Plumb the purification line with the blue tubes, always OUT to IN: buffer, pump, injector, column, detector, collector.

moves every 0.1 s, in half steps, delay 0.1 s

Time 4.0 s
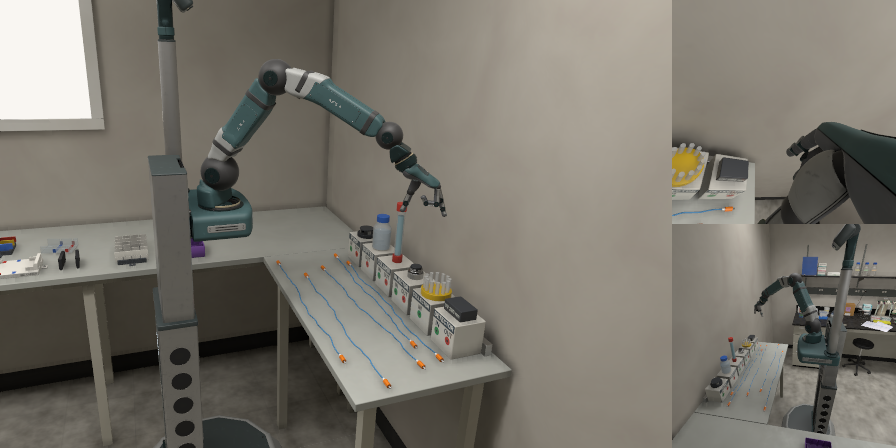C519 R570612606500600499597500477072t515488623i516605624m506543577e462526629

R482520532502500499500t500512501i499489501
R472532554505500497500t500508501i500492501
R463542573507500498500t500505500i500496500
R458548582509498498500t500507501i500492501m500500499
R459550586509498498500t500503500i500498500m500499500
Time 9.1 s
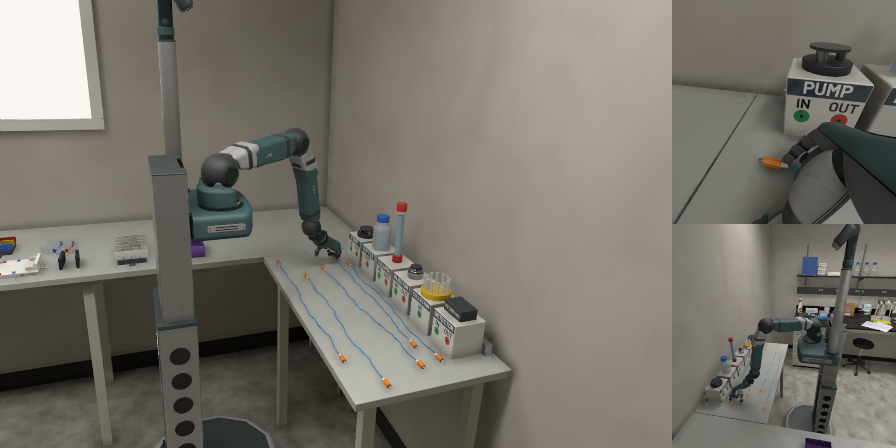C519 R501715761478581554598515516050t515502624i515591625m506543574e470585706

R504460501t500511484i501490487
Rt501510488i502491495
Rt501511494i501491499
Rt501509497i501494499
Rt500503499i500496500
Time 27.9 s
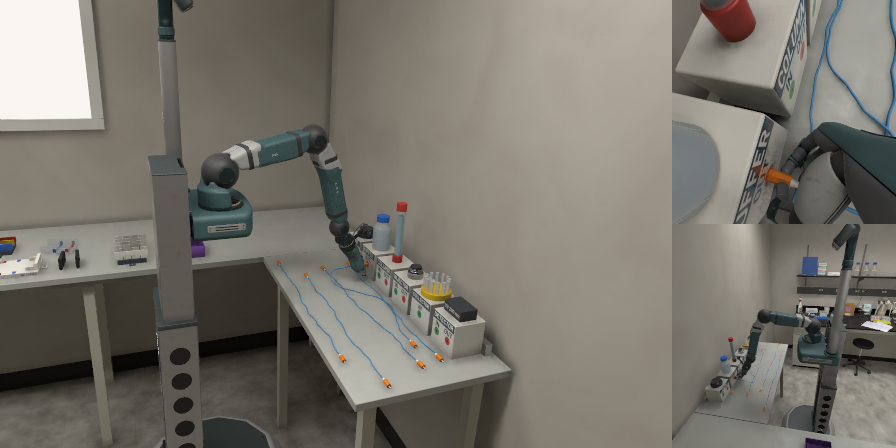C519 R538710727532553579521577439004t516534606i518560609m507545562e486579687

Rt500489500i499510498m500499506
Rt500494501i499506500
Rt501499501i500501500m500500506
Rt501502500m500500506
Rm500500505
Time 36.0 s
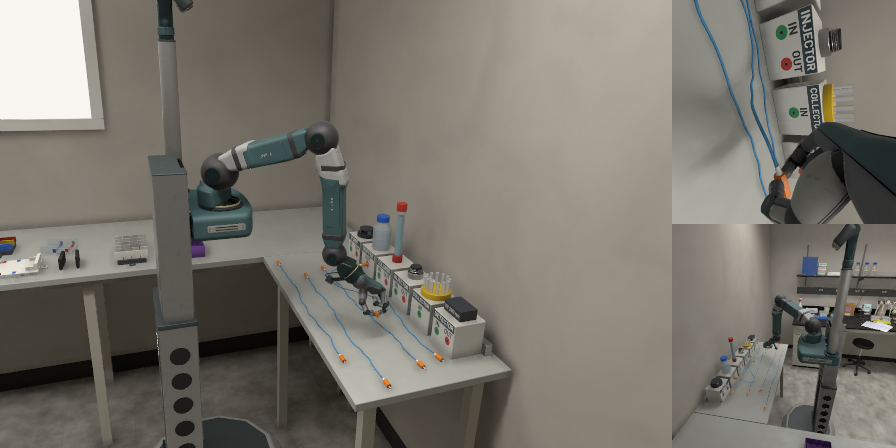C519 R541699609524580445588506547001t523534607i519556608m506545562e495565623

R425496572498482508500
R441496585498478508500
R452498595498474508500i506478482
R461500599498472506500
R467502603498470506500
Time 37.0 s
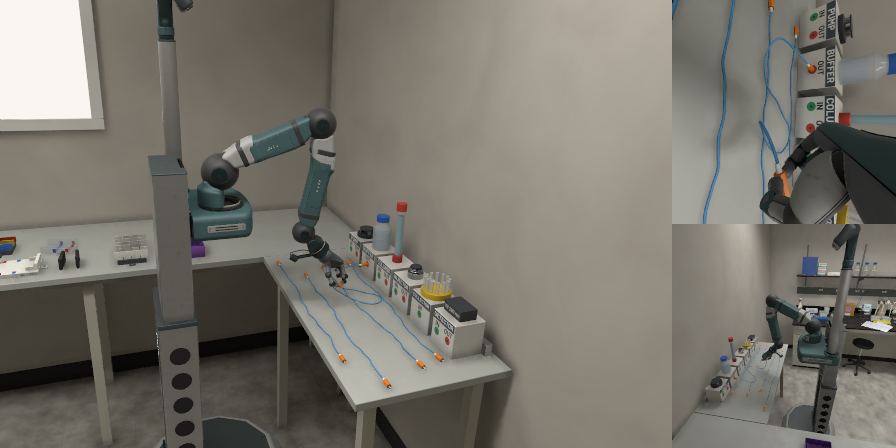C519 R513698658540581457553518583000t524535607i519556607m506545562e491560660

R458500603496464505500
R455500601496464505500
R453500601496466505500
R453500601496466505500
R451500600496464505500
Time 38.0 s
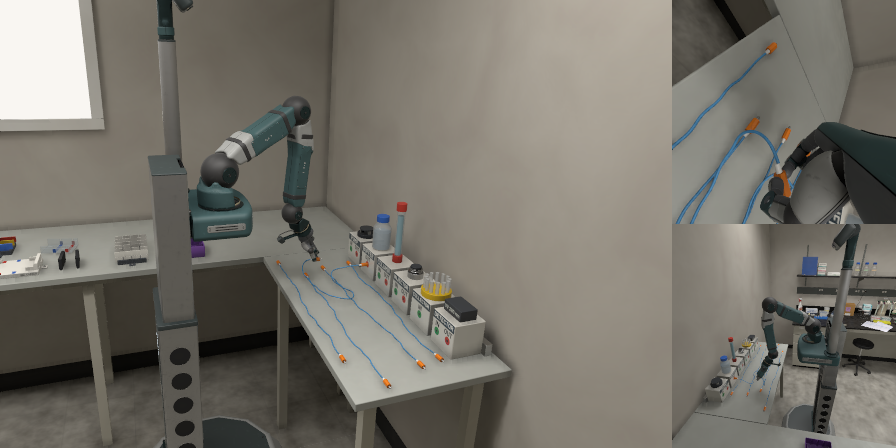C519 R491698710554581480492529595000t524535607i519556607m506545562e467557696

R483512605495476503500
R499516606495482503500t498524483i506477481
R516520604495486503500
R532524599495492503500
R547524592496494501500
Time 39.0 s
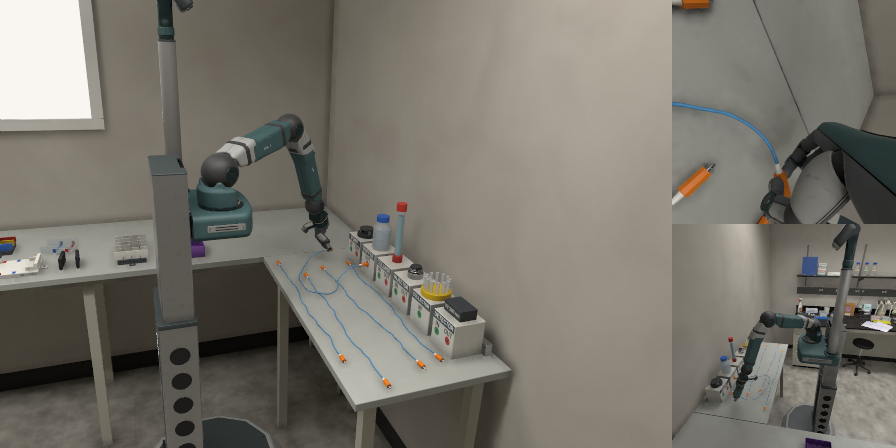C519 R507708756554582482474537589000t523535607i519556607m506545562e465575707

R555510526500504500500
R532504513
hold
R500498500t498523484
Rt497520488i505480485m500501499
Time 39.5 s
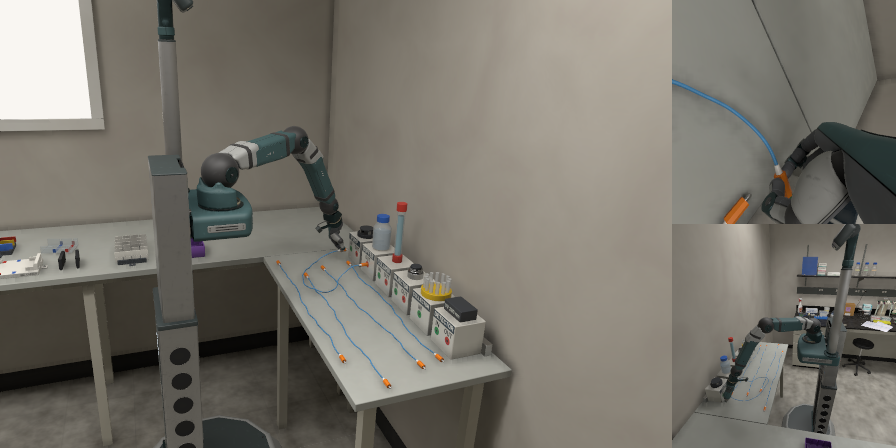C519 R519711762554582479476539589001t522535607i519556608m506545562e469584707

Rt496516490i504483488m500501498
Rt496512493i503487491
Rt497512494m501500500
Rm500500501
hold
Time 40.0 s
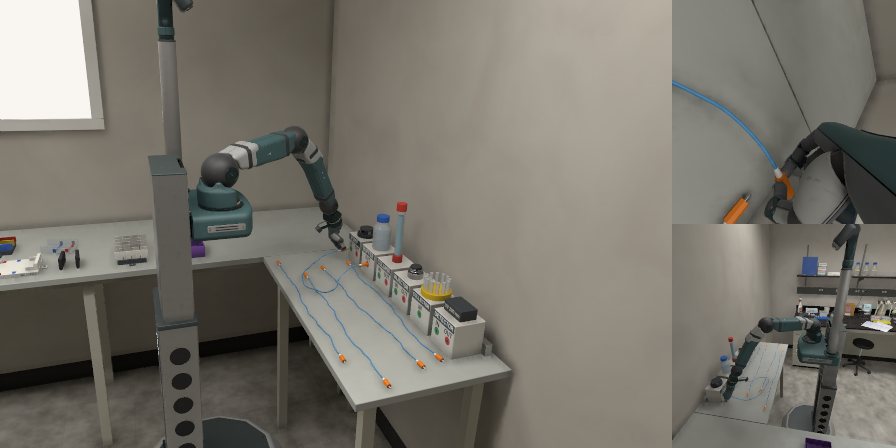C519 R519711762554582479476539589003t517534607i518557608m507546561e469584707

hold
hold
hold
hold
R501500502495498503500
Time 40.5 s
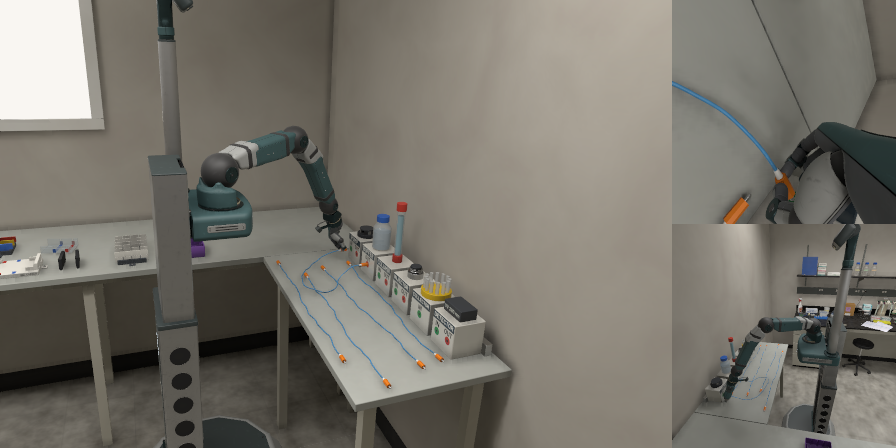C519 R519711762554582479476539589003t517534607i518557608m506546562e469584707

R501500502488494505500
R501500502483492508500
R501500502483490508500
R501500504486490506500
R501498502488492505500t502512494m500499501
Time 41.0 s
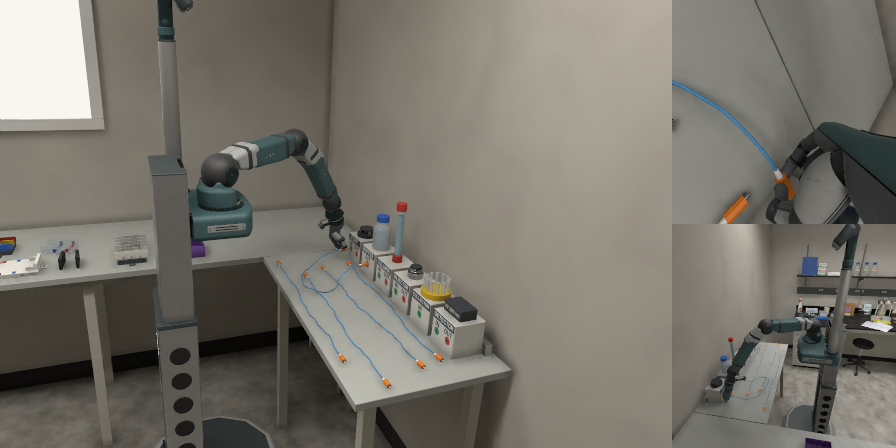C519 R519711762551582474469546583003t517534607i518557608m506546562e469587707

hold
hold
hold
R501500502
R505500504498498499500
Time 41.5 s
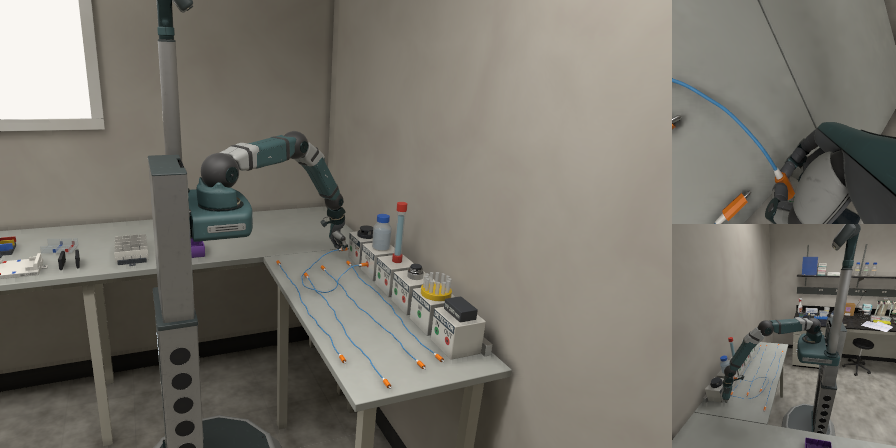C519 R519711762550582471465549580002t517533607i518557608m506545563e469589708

R507500504
R512500503
R512500503
R510500503500502500500
hold
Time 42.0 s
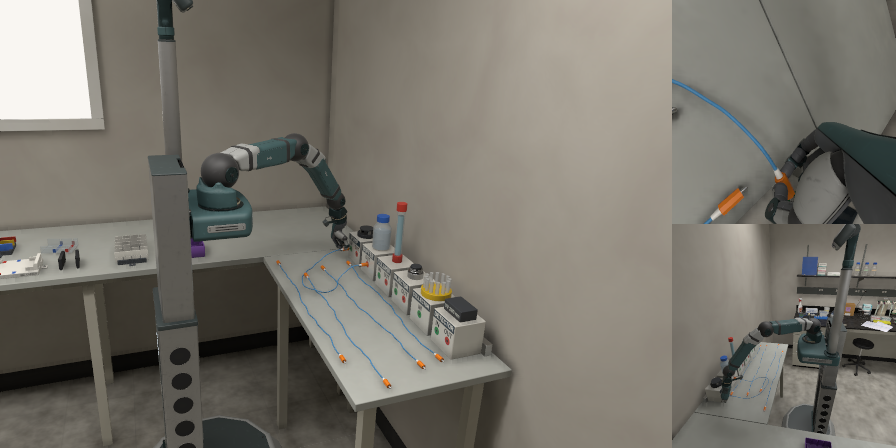C519 R521711763550581471464550579002t517533607i518557608m506545563e470591707

Rt502514494i503486490
Rt503517492i504484488
Rt503519490i504482486
Rt503523487i505479483
R504498501503496497500t503525484i506477480
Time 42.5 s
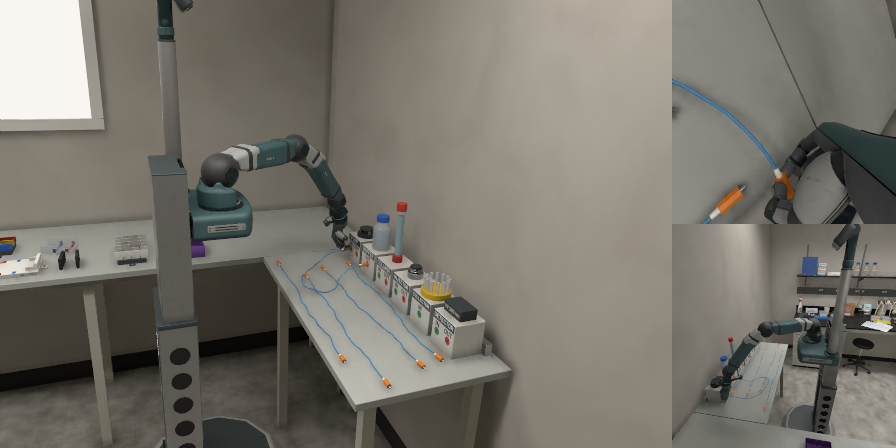C519 R522711763550581471465550579002t518534607i519557608m506545563e470592707

R506498502507490491500t503526483i506476479
R508496500510488486500
R508496500513490485500t502525484
R510496503509494490500
R513498504
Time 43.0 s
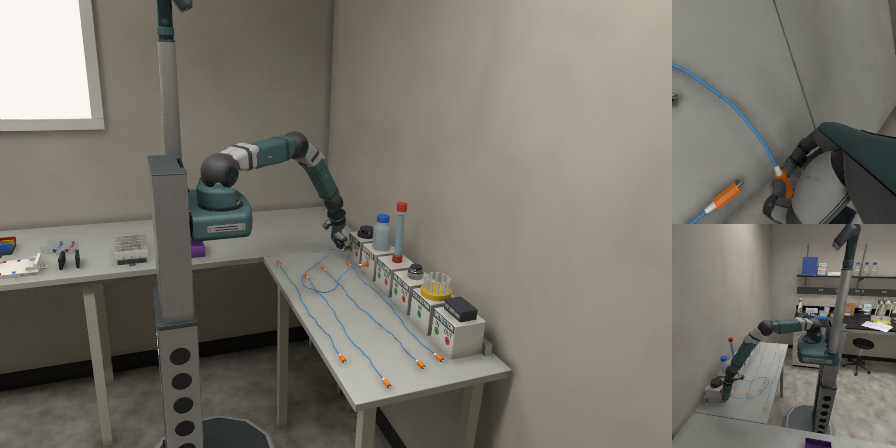C519 R523711764559578480463548579001t521535607i519557608m506545563e469588707

R516496502
R516492501502502499500
R515490504t500525482i506476482
R517488505
R517490505
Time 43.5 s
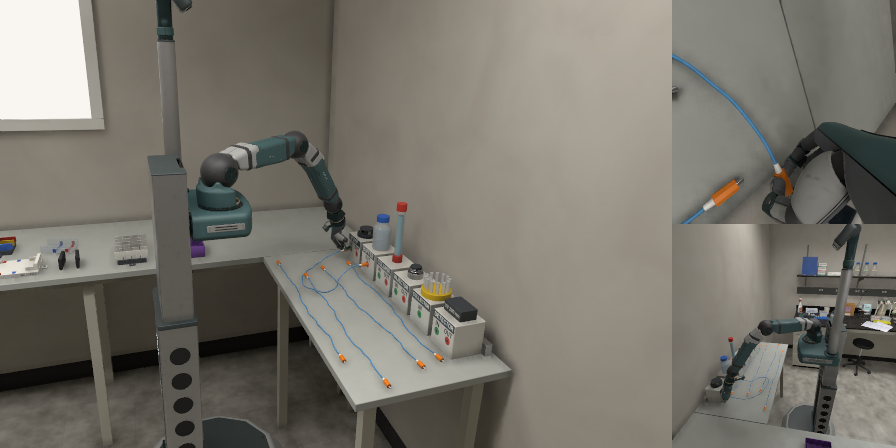C519 R523711764560578481463548580000t522537606i518558608m506545563e470589707

R515494506
R507494504
R499494504502500501500
hold
hold
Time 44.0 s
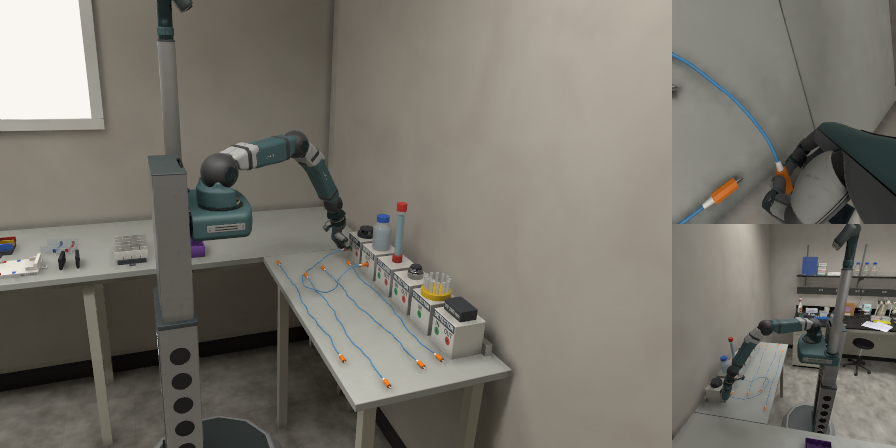C519 R523711764560578481463548580000t523537605i518558609m506545563e470588707

hold
R508498500
R513496497500502500500
R516496501
R522496504
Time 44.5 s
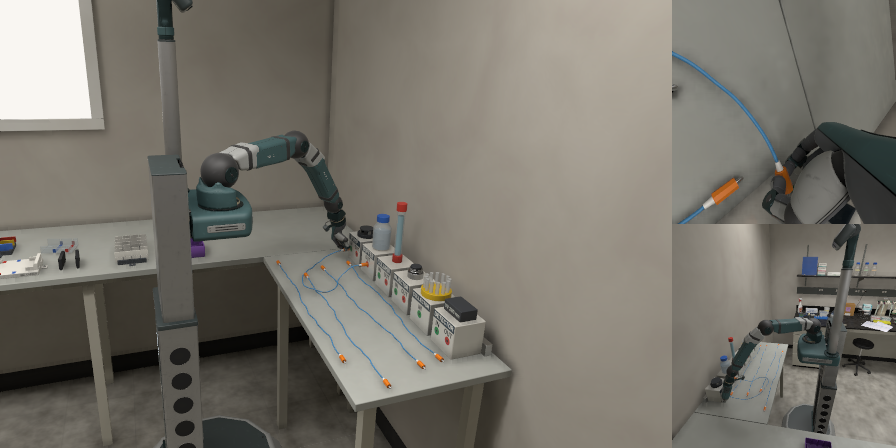C519 R524711764560578481463548579000t523538605i518559609m506545563e470589707

R522494502502502499500
R522490502
R521488506t498521485i506475481
R523488509
hold
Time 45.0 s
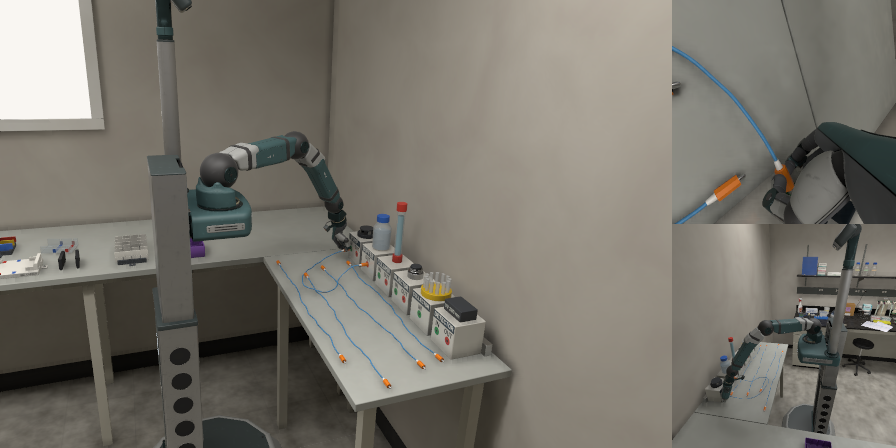C519 R524711763560578481463548579000t523538604i518559609m506545563e470589706

R521492508
R514492508
R507494506
R504494507
hold
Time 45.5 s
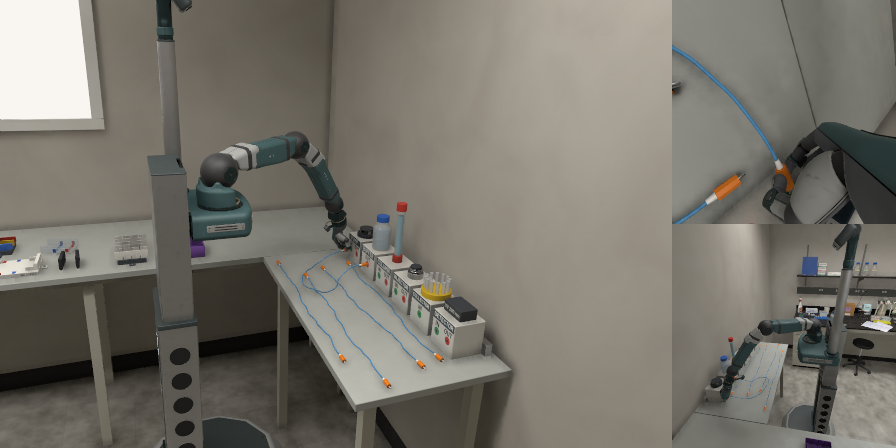C519 R524711763560578481463548580000t523538604i518559608m506545563e470589707

hold
hold
R510496503492498506500
R508496502485496510500
R510496503491494504500
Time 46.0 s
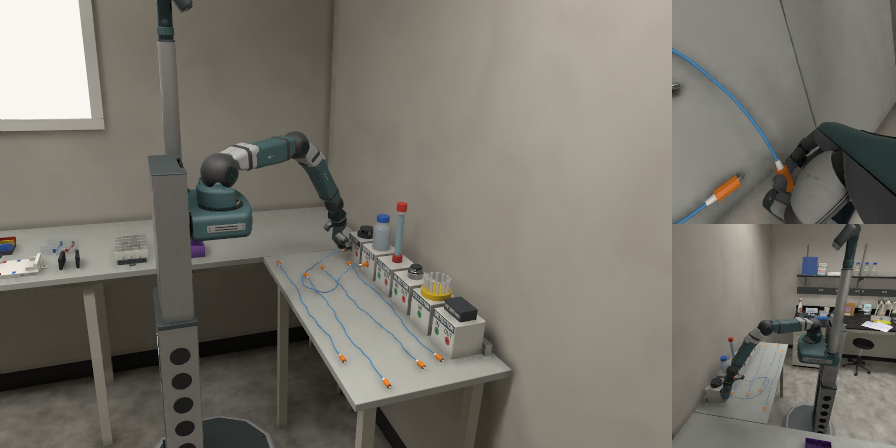C519 R524711763558578478461550577000t523538604i518559608m506545563e470590707

R512496503504494495500
R517496505
R523496507503500497500
R525494507502502499500
R526492505
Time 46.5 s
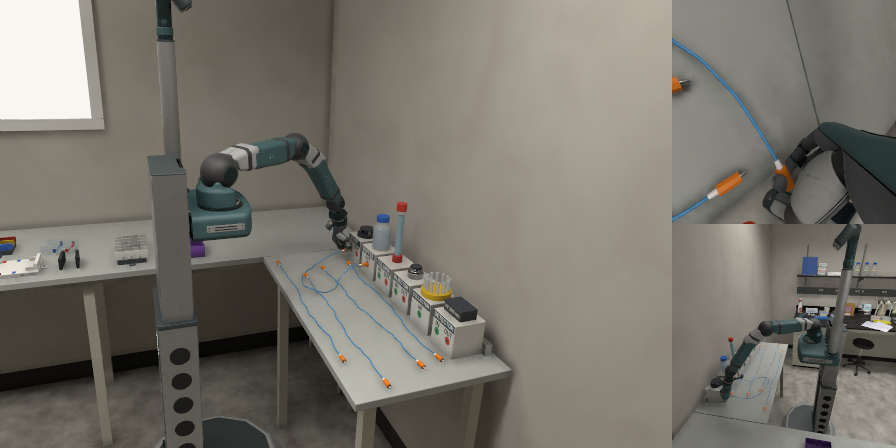C519 R525711763560577480459552575000t523538604i518559608m506545563e471591707

R521488506
R520488510
R522490510
R521492508
R513494506
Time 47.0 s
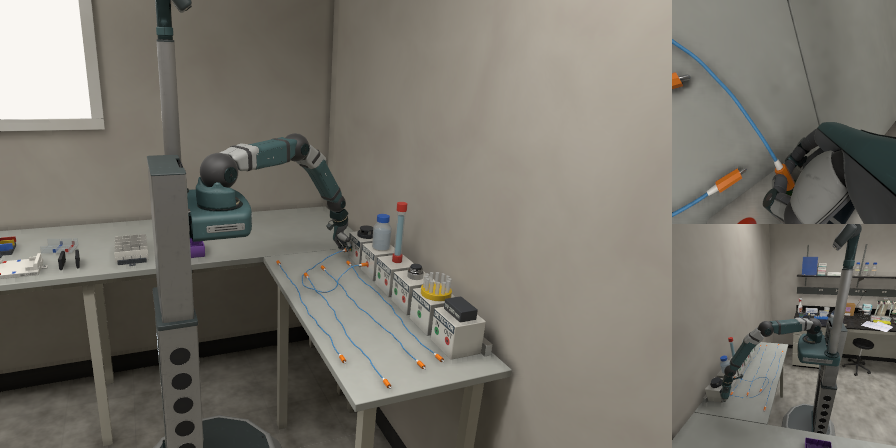C519 R526711763560577480459552575000t523539604i519560608m506545563e471591706

R503494505
R501496504502500501500
hold
hold
R505496504
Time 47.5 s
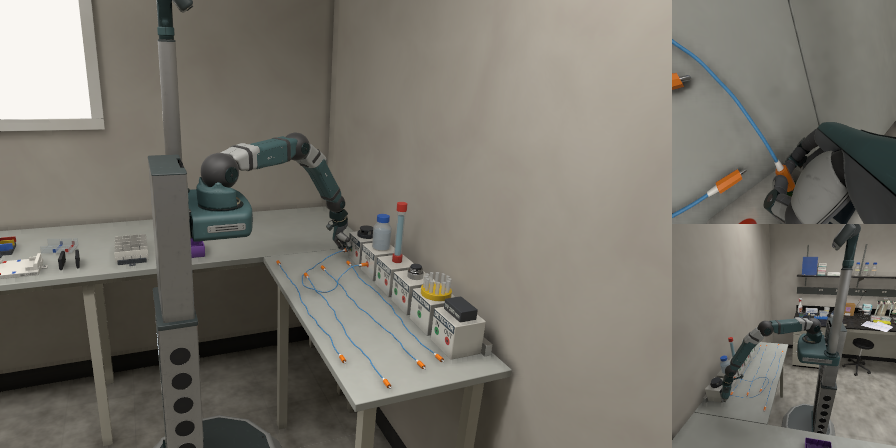C519 R525711763561577480459551575000t522538604i518559608m506545563e471590707

R503496505t499517490i504479487
R501496504t500506497i502492496
Rt500499500i500501500
Rt500497500i499503500
R504500501t499495500i499504499
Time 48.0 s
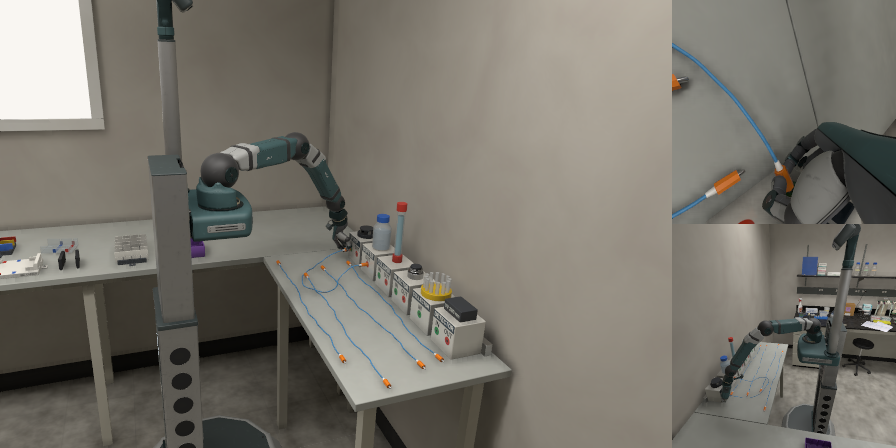C519 R525711764560577481459551576002t522536604i518562609m506545563e470590707

Rt497489502i499508498m500499505
Rt496489503m500499506
Rt496494501i499504499m500500506
R496496501m500500506
R481482501501504502500m500500506
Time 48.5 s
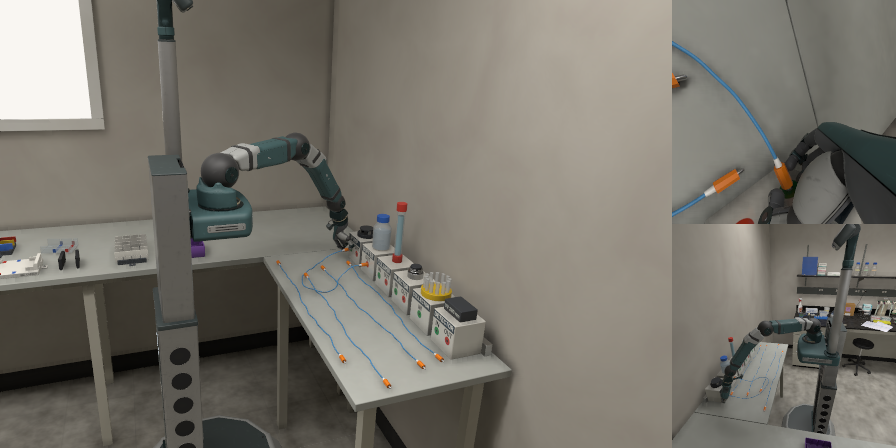C519 R525710764560577480459551576016t518526606i517569607m506544570e470590707

R468468501505512505500i500499500
R468466501511536512500
R477472500517560519500
R484476499518570524500
R485476496518572524500
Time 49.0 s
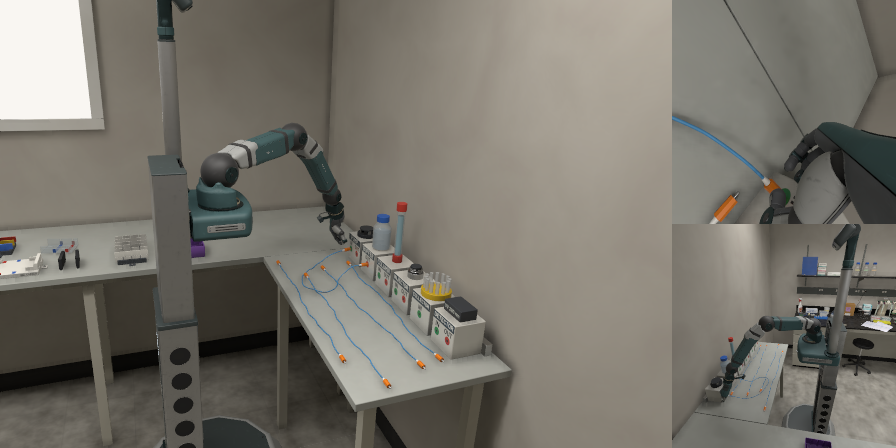C519 R518703764540587470486538591015t517526606i517568607m506544574e468580706

R483476493518572524500
R484476491521572522500
R486478490521572522500
R485478487520572524500
R483480485520572524500
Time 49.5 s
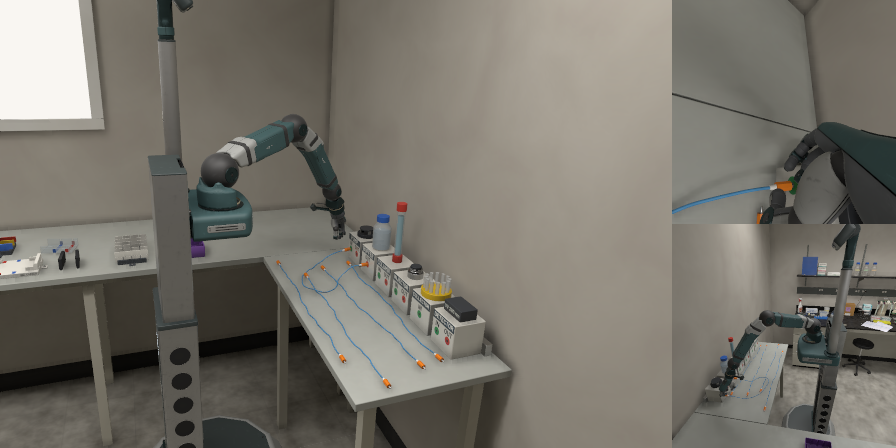C519 R512698762504596472536525590015t517526606i517568607m506544574e468574704

R483480485520572524500
R484480483520572524500
R484480483520572524500
R482480482520572524500
R485484481523572523500
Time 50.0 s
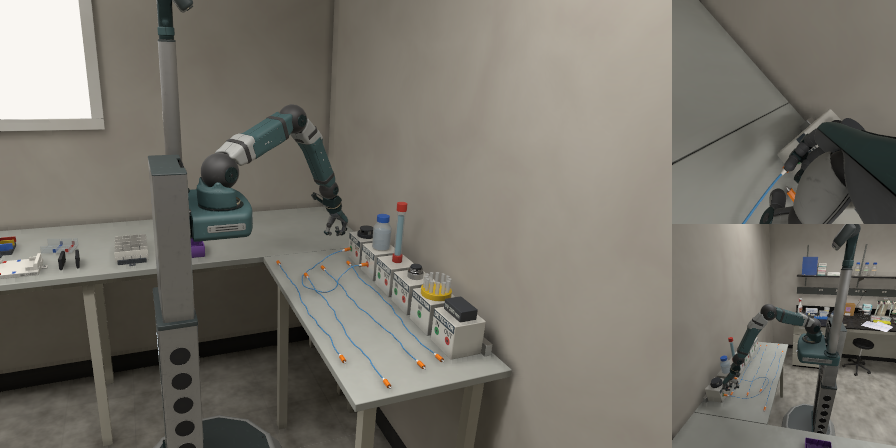C519 R506692758470595503584525549015t517526606i517568607m506544574e467563700

R495498482521572522500
R506514485520572524500
R515524492520572524500
R518526495523572523500
R520526495523572523500
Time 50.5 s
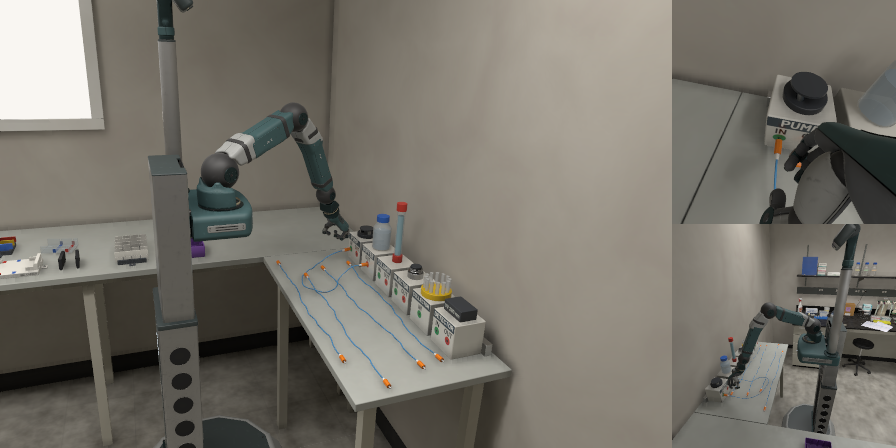C519 R507695757466583544591540495015t517526606i517568607m506544574e469564699

R519528493523570523500
R518528495523570523500
R518528497522572525500
R517526499524572526500
R517526499524570524500
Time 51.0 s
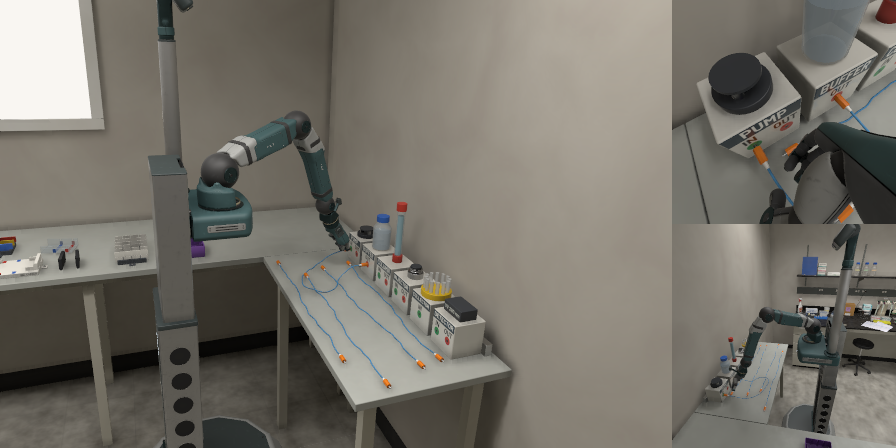C519 R512701757486567573566561456015t517526606i517568607m506544574e471570700

R516526502524568524500
R515526506523562523500
R517522513516548517500
R516518517511532513500
R511510512505516505500
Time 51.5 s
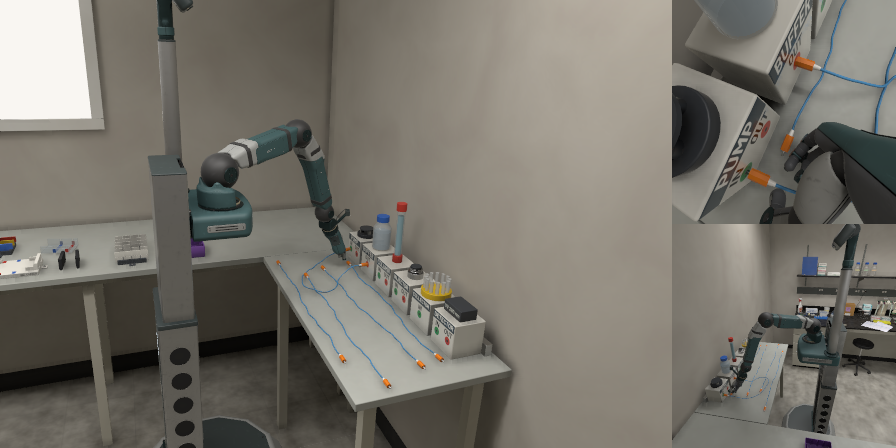C519 R517707760518552583525580445015t517526606i517568607m506544574e472578703

hold
R501500498500500500500
hold
R502502501
R506506510
R512512518
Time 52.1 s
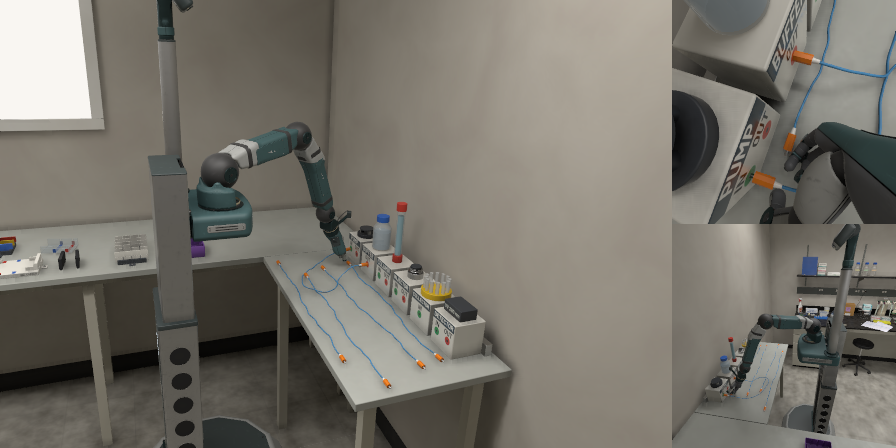C519 R518708761520552583521581445015t517526606i517568607m506544574e472580703

R512514522
R509514519500498500500
R503508511
R501502504
hold
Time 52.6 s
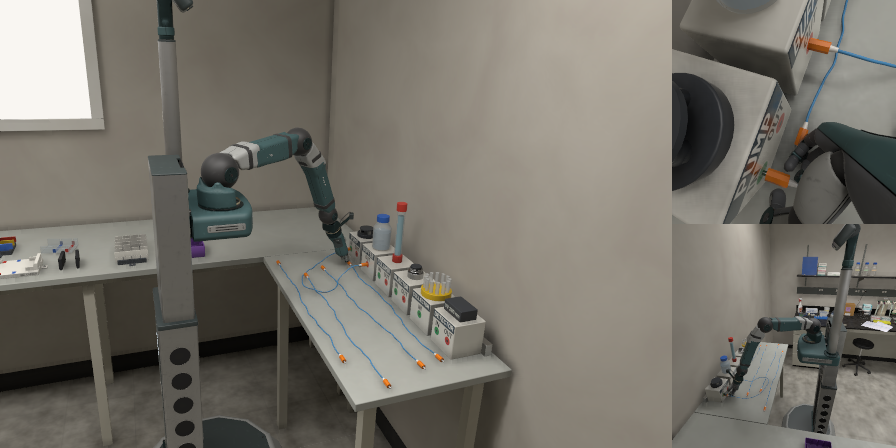C519 R521711766519552583521581445015t517526606i517568607m506544574e472585704

Rt500504501i500496501
hold
Rt500504500i500495500
Rt500503500i501495500
Ri501495500
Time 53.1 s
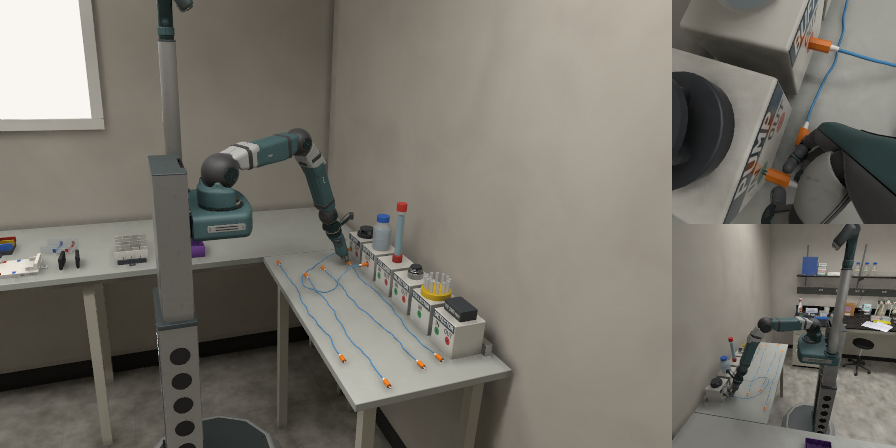C519 R521711766519552583521581445010t517529607i518564608m506544574e472585704

Rt500502500i501495500
Rt500502500i500495500
Rt500503500i500495500
Rt501503498i501496498
Rt502513492i503487491m500500498
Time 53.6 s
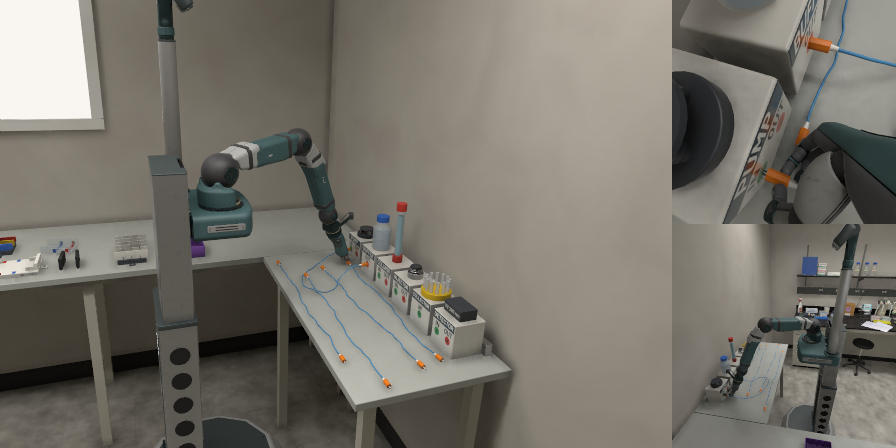C519 R521711766519552583521581445004t517532607i518558609m506544574e472585704

Rt503522485i505480483m500500497
Rt503524484i505478483m500500497
Rt503525484i505477483m500500497
Ri505477484m500500497
Rm500500497
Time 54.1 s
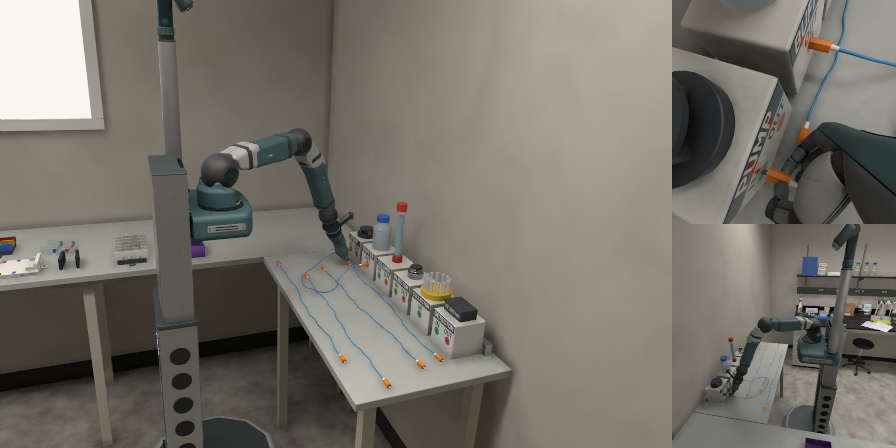C519 R521711766519552583522581445001t518535606i519557607m506544571e472585704

Ri505477483m500500497
hold
R500498500500502500500m500500497
R501496502503508503500
R505494504505512504500m500500497
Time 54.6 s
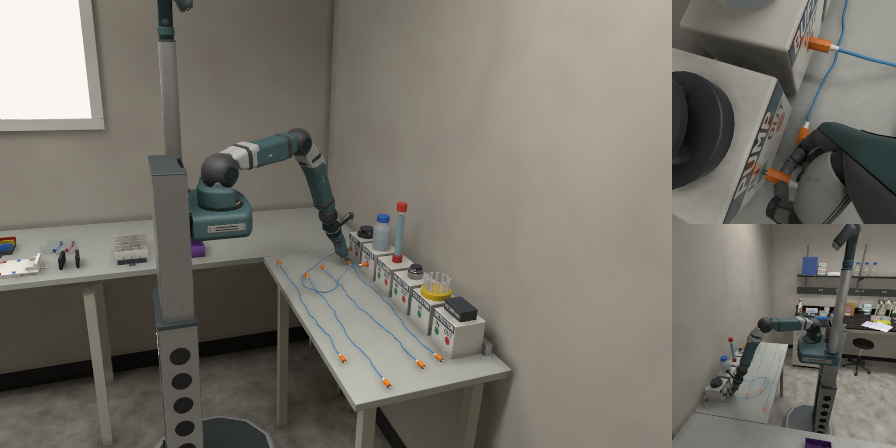C519 R521711766520551583520581445000t517535606i519557608m506544566e472585704

R507492504512516501500
R510492507517516499500
R516492509513512498500
R524488511i506476482m500501499
R531486515
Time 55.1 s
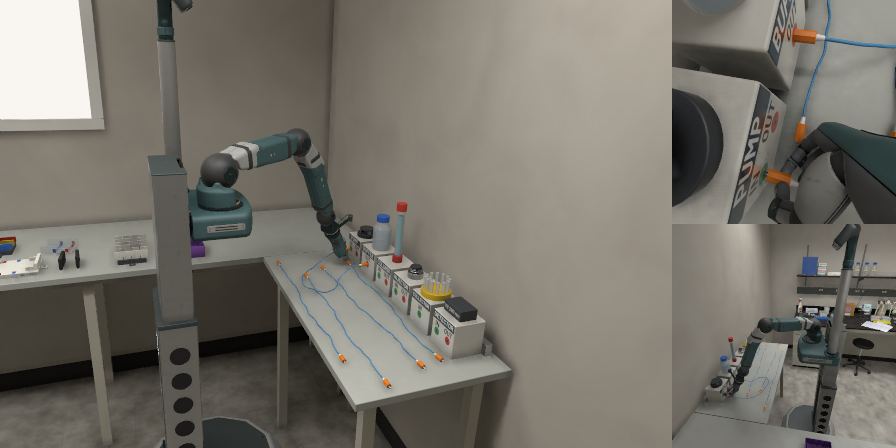C519 R521711766529545585513586450000t515536606i518557608m507544563e472586705

R532484518
R531486517
R527488516502500499500
R525488515
R520486512
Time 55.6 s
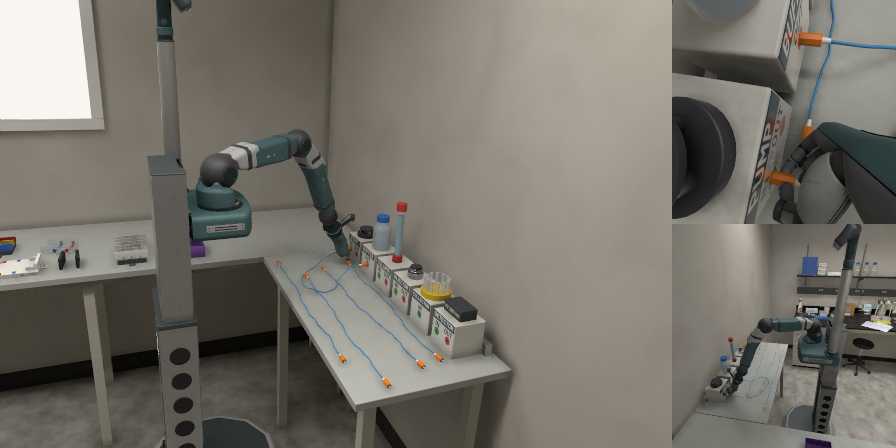C519 R524710767530545584512585450000t512537605i518558608m506545563e473587704

R518488516
R516490515
R506494510503498497500
R497498503
R494500500
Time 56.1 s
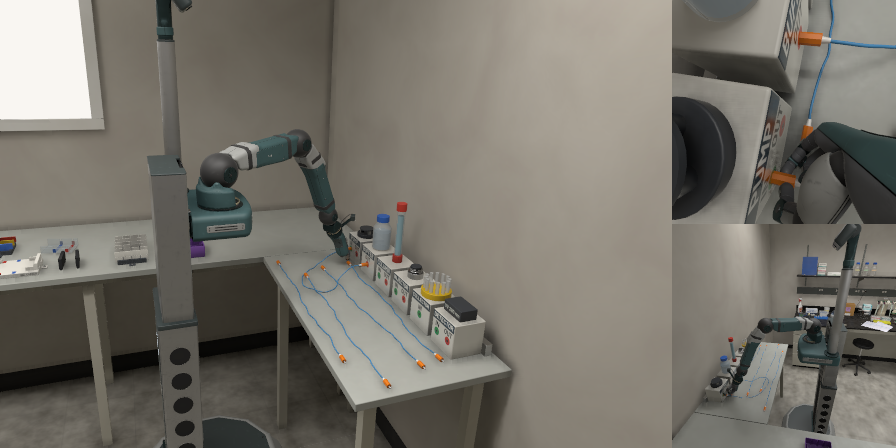C519 R524710767530545584512586450000t512537605i518558608m506545563e472587704

R492500498501498498500
R494500498
R494500500
hold
hold
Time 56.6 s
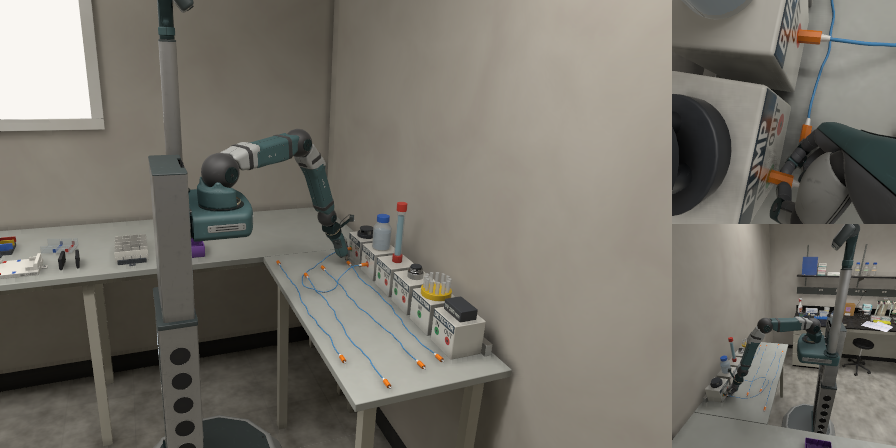C519 R523710767530544585514586451000t515536606i518557608m506545563e472586705

Rt504518488i504481487
Rt501507497i501492497
Rt500499500i500501500
Rt500497500i500503500
R497500497t500495500i500504499
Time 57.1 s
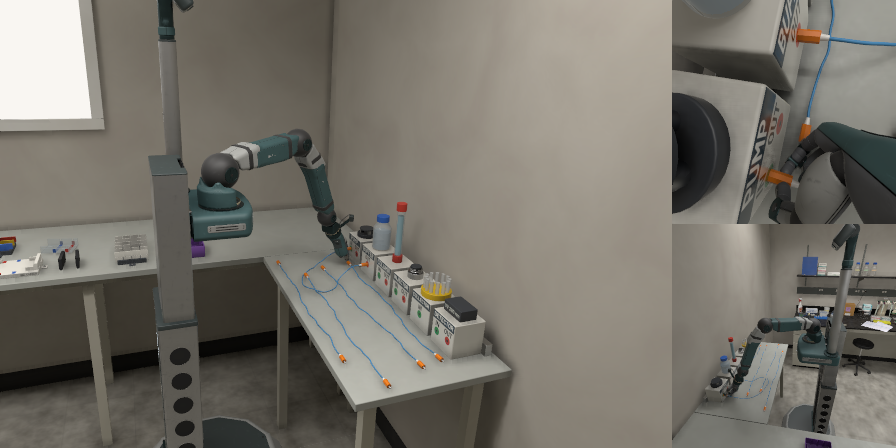C519 R523710767530544585514586451002t515535606i518559609m506545563e472586705

Rt500489500i499510498m500499505
Rt501491500m500499506
Rt502496500i499505499m500500506
Rm500500506
Rm500500505
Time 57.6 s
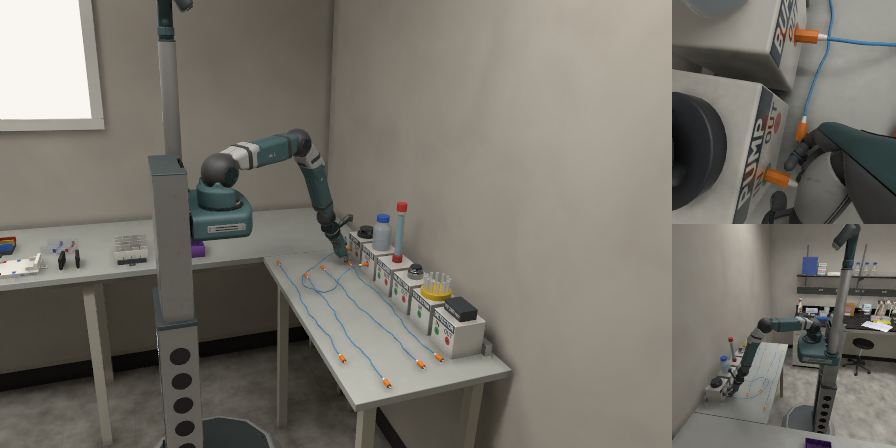C519 R522710767530544585514586451017t516525606i517569607m506544569e472586705

Rm500499504
hold
hold
R491492481m500500501
R483486464499496498500
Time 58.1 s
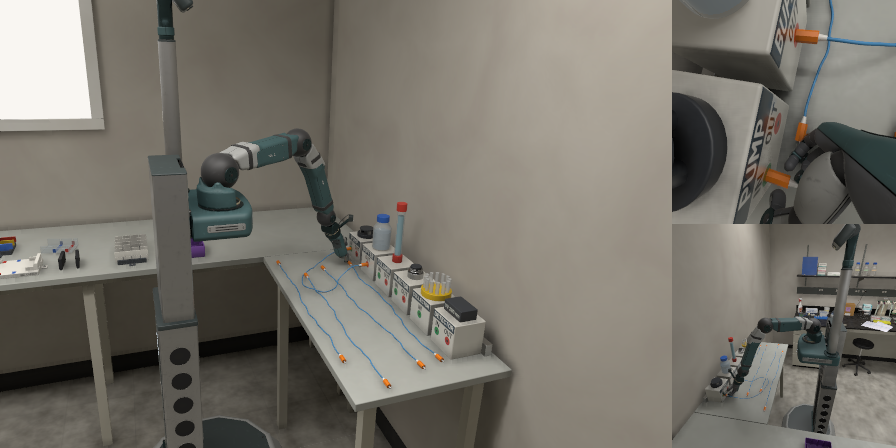C519 R521710765530544585514586451015t517525606i517569607m506543574e472585704

R485488467494486490500
R493494479492476485500
R498498487490472483500
R499498487490470483500
R500496485491470481500
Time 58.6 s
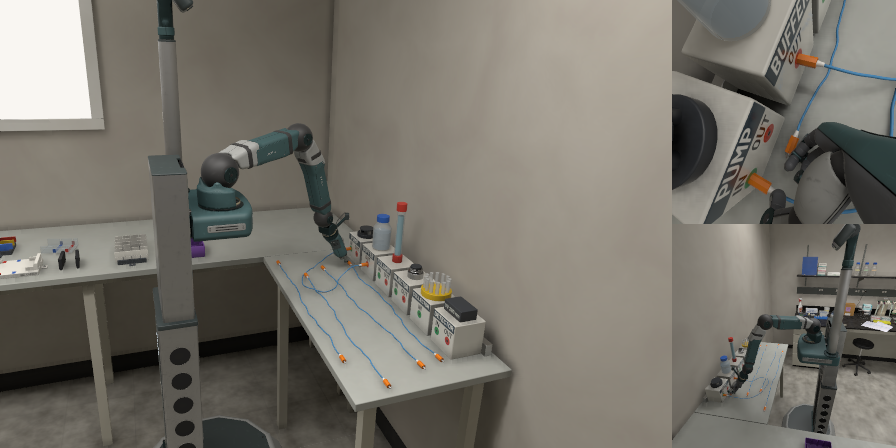C519 R519708760519546587532580450015t517525606i517569607m506543574e473581703

R499496487491472481500
R499498487490472483500
R499500487488472482500t499493500i499506500
R499498487488472482500t498486508i498517511
R498498487489472480500t499482515i498520518
